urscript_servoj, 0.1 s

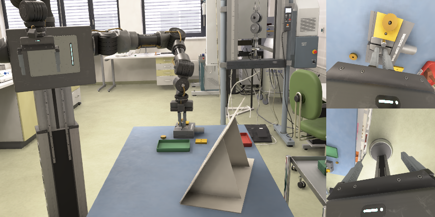R joints 153 7 -126 123 -35 40 -154, 379 -80 413, 0 0 -100, 0 -100 0, 110. L joints 73 96 -109 116 -57 -13 72, 238 573 58, 0 0 -100, 56 83 0, 11. Torso joints 844. Base. Camera 1673 -184 562, -88 40 -25, 42 90 -4
servoj([2.6683, 0.1287, -2.2027, 2.1517, -0.6027, 0.6955, -2.6941]) # right
rq_move(0) # right
servoj([1.2749, 1.6803, -1.8966, 2.0256, -0.9882, -0.2298, 1.2521]) # left
rq_move(229) # left
set_torso([0.844])
set_base([0.000, 0.000, 0.0000])

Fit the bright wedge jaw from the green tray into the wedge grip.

servoj([1.2745, 1.6797, -1.8968, 2.0235, -0.9874, -0.2285, 1.2508]) # left
rq_move(190) # left
set_base([0.000, 0.000, 0.0003])
